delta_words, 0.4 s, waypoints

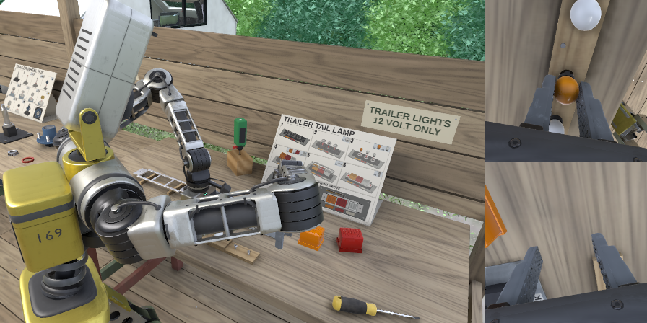R 135 620 778, 0 100 1, -51 1 -86, 54. L -111 639 869, 0 100 0, -52 0 -85, 24. Base. Camera 1514, 1 44 90, 100 -3 0

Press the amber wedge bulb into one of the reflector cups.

R right 0 tipaway 0 L right 25 up 31 away 55 tipaway 0 close 24 B500500500
